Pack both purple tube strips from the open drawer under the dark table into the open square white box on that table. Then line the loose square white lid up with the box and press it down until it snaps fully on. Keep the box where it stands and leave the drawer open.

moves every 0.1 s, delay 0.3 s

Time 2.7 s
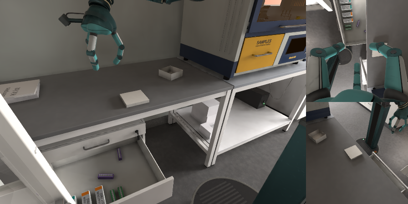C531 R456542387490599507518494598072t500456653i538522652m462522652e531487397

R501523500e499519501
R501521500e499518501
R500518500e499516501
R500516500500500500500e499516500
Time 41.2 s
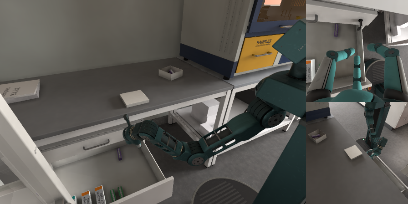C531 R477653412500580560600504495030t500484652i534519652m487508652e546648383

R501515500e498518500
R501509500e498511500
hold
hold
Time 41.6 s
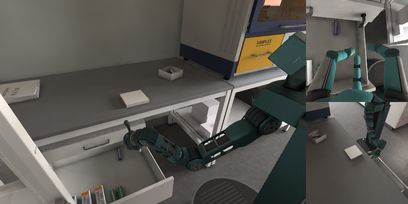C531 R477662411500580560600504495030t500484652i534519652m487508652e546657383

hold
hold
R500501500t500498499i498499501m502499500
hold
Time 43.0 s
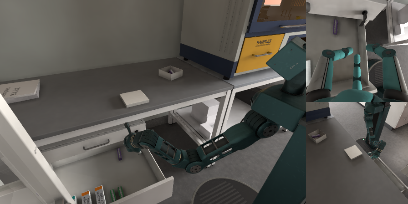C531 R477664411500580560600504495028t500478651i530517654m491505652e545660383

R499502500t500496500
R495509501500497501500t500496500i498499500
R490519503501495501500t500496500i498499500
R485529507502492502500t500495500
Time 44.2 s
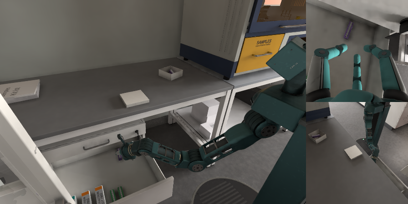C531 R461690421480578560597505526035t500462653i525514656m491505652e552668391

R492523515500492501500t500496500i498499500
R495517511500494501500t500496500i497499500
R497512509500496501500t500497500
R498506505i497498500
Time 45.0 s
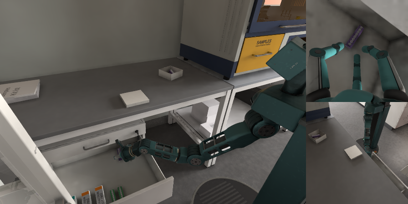C531 R454708433467577554589506545037t500454653i520512656m491505652e554669400

hold
Ri497498499
hold
R499501501i498499500
R497504506500499500500i498499500
R493508511500498500500i497499500
R492510513500498500500i497498499
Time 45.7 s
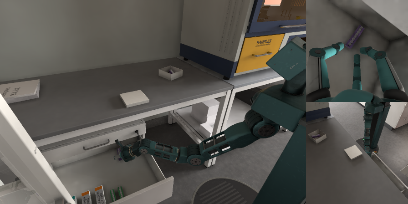C531 R454708433467577554589505546033t500454653i515508654m491505652e553669400

R492511512500498500500i497498499
R493512511i497498499
R494511509
R496510507i498499499
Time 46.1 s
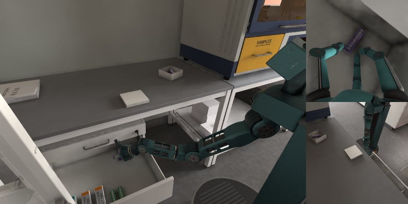C531 R451711437466577554588505548030t500454653i512507654m491505652e551667403

R497507505
R498504503
hold
hold
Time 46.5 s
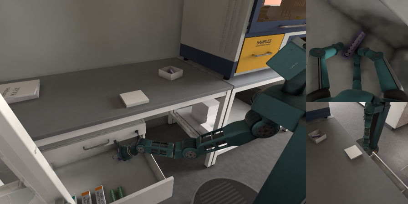C531 R449716440466577553587505548029t500454653i509505653m491505652e548662405

R501500500
hold
hold
Rt500503500
Rt500505500
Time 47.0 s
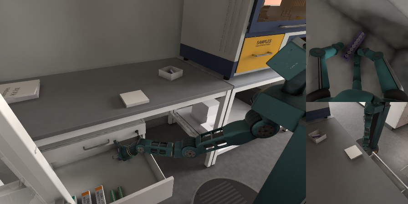C531 R448716441466577553587505548028t500454653i509505652m491505652e547661406

hold
Rt500505500
Rt500505500
Rt500505500
Rt500505500
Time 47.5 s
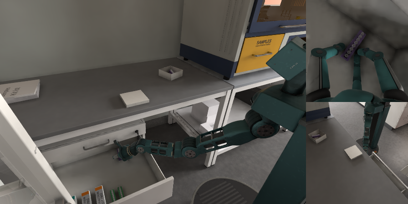C531 R448716441466577553587505548026t500458653i509505652m491505652e547661406

Rt500505500
Rt500505500
Rt500505500
Rt500506500
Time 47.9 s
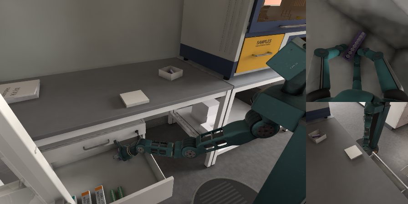C531 R448716441466577553587505548022t500463653i509505652m491505652e547661406

Rt500501500
Rt500504498i494496497m506497497
Rt500508497i488493494m511494494
Rt500512496i486492492m514492492
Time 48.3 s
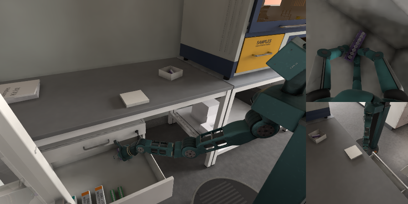C531 R448716441466577553587505548018t500468653i509505652m491505652e547661406

hold
Ri487493492
R500498498t500507498i491495495m507496496
R503491493
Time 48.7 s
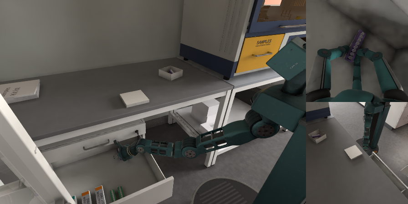C531 R448716441466577553587505548013t500470652i507504652m495503651e547661406

R507485487
R512482479
R514480472500501500500
R514476466499503500500t500508497i490494494m508495495
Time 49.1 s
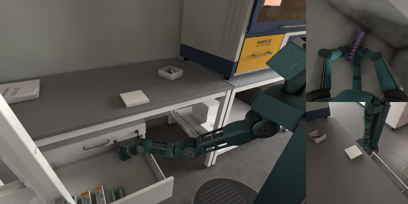C531 R449715440466577553587505549013t500471652i507504652m495503651e548663405

R513471464497506500500t500509497i488493493m510494494
R513467465496508501500t500510497i487492492m511494493
R514464466495510501500
R515463467495512501500
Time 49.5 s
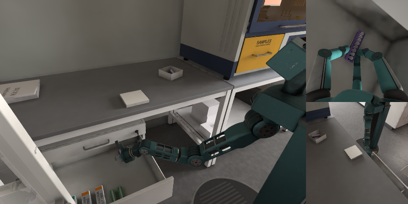C531 R454707429466578553588506547013t500471652i507504652m495503651e554670399

R516462469494513501500
R517463471494512501500
R517464474494511501500
R516466478494510500500
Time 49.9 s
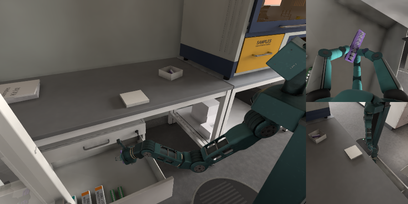C531 R461692414472581552593510534012t500471652i507504652m495503651e555671391

R515469483495509499500
R513473487496507498500
R510478490497506498500t500508497i490494494m508495495
R507484494498504498500t500507498i491495495m507496496
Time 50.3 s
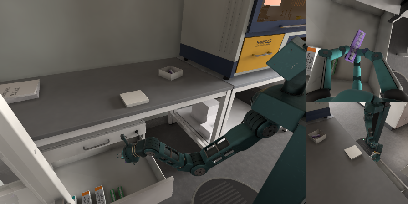C531 R468678403479585548597514518012t500471652i507504652m495503651e552668385

R505489496498502499500
R503494498499501499500
hold
hold
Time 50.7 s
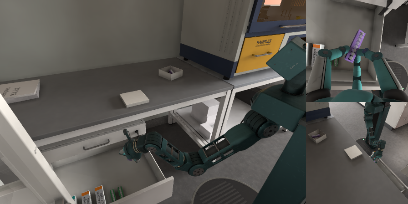C531 R473668399485588546599513509012t500471652i507504652m495503651e548663382

hold
hold
R500499500
R500496500
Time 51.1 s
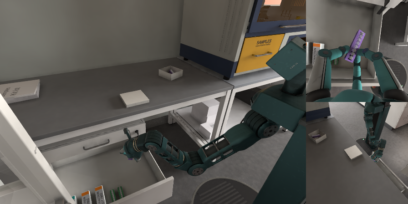C531 R474667398486588545599512508013t500471652i507504652m495503651e548662381

R500491500e500492500
R500485500e501485500
R500480500e501480500
R500477500e500478500
R500473500e498475500
R500473500e498476500
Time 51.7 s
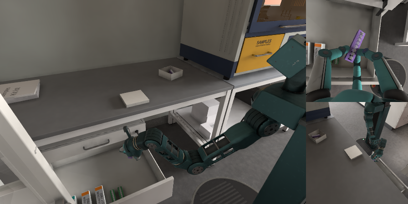C531 R474663398486588545599512508013t500471652i507504652m495503651e547659381

R501478500e500479500
R500479500e500479500
R500480500e501479500
R500478500e500478500
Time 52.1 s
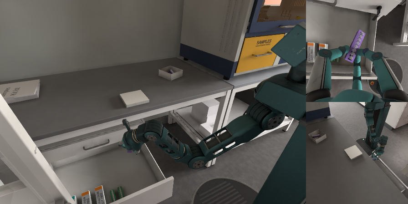C531 R474652398486588545599512508013t500471652i507504652m495503651e547649381

R500478500e500479500
R500479500e500479500
R500479500e500479500
R500480500e501480500
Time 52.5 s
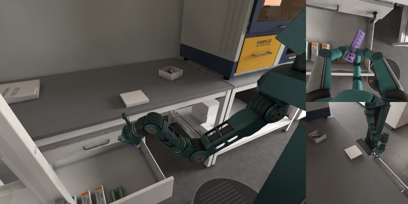C531 R474644398486588545599512508013t500471652i507504652m495503651e547640381

R500479500e500479500
R501479500e500479500
R500478500e500479500
R500479500e500480500
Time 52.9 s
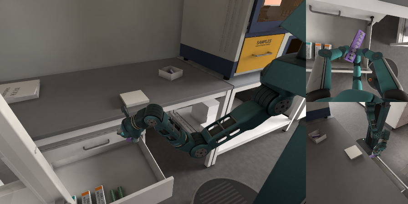C531 R474635398486588545599512508013t500471652i507504652m495503651e547631381

R500481501e500480500
R500480501e501480500
R500479500e501479500
R500479500e501479500
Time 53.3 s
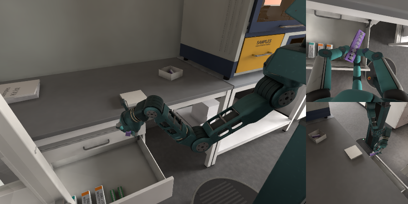C531 R474626398486588545599512508013t500471652i507504652m495503651e547622381

R501482500e502480500
R500486500e503483500
R500491500e502490500
hold
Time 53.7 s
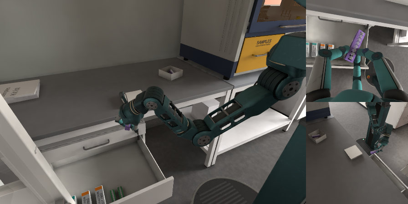C531 R474617398486588545599512508013t500471652i507504652m495503651e547613381

hold
hold
hold
hold
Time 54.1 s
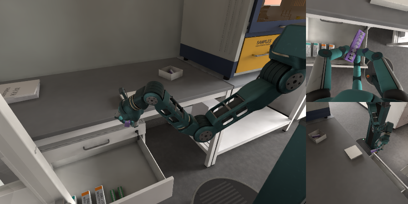C531 R474613398486588545599512508013t500471652i507504652m495503651e548609381

R505492507499501501500
R510484517498503502500
R514479528498504503500
R516477536497505504500
R517477544497505504500
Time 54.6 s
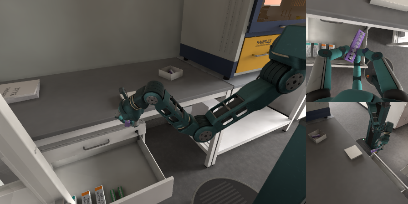C531 R474612399486588545599512507013t500471652i507504652m495503651e547609382

R516478549497505503500
R515481551497505502500
R513483553498504502500
R512485553499504501500
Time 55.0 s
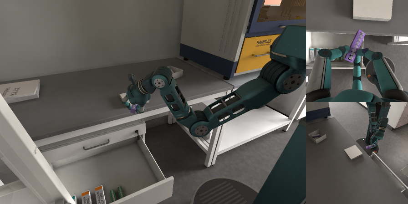C531 R480603413484589542598518500013t500471652i507504652m495503651e546608390

R512486554499503500500
R512487554499503500500
R512488554
R511490554500502500500
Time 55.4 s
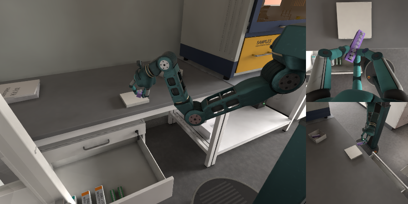C531 R486596435484590540598521494013t500471652i507504652m495503651e545605405

R512491555
R512492554499501500500
R513493554499501500500
R514493555499501500500
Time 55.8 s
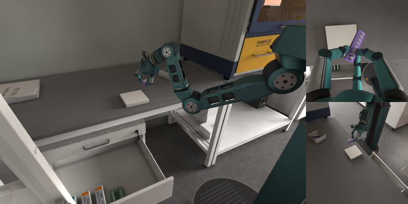C531 R490591458485591540597520490013t500471652i507504652m495503651e546600421

R515494554499501500500
R516495554499501500500
R518497554498501500500
R519498553498501501500
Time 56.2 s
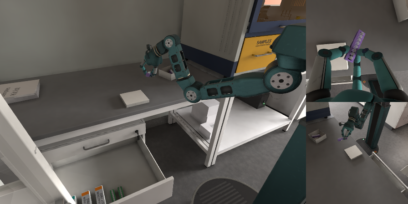C531 R496588481486591539597519488013t500471652i507504652m495503651e551594436

R520499553498501502500t500508497i489494493m509495494
R521501552498502502500t500509496i488493492m510494493
R522503552497502502500t500511496i487492491m511494492
R524505550497502503500m511494493
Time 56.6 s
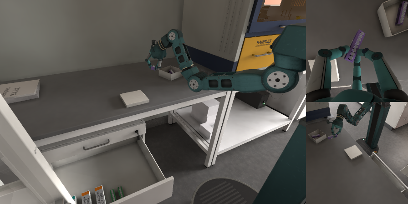C531 R503587504487592536597519486013t500471652i507504652m495503651e558586449

R526506548497503503500t500510497
R526508544497504503500
R524509538497504503500
R522509531498504503500
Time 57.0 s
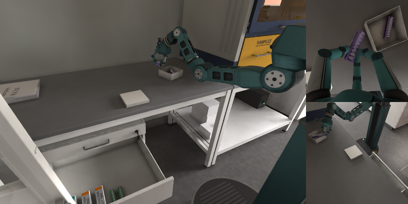C531 R511588525486594532596521483012t500471652i507504652m495503651e567577460

R519509525499503502500
R514507517499503501500t500508497i489494493m509495494
R510505511499502501500t500507498i491495495m507496496
R505503506
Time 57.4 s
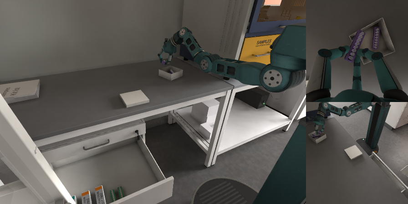C531 R521592542484594528594524476012t500471652i507504652m495503651e575568467

R502501503
hold
hold
hold
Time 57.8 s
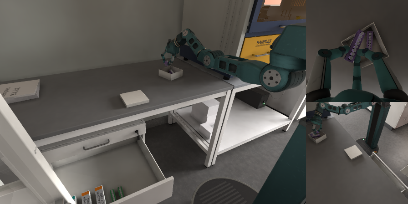C531 R526595547483595527593524473012t500471652i507504652m495503651e578564469

R501504500503503495500t500506498i492495495m506497496
R502508500506505491500t500505498i493496496m505497497
R501517499507504491500
R500525499505503494500t500504499i494497497m504498498
R501528500503502496500
